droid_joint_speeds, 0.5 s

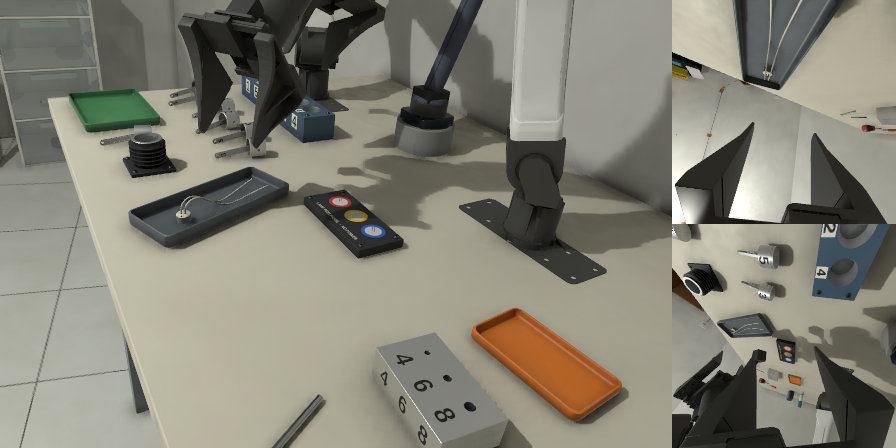R joints 68 -19 118 49 96 -36, 208 -56 953, 30 44 -84, -91 -12 -39, 75. L joints 45 11 101 51 141 67, 393 117 917, 68 42 -60, -51 86 2, 73. Camera 596 671 1143, -47 -72 -51, -86 50 9

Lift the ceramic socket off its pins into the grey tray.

done
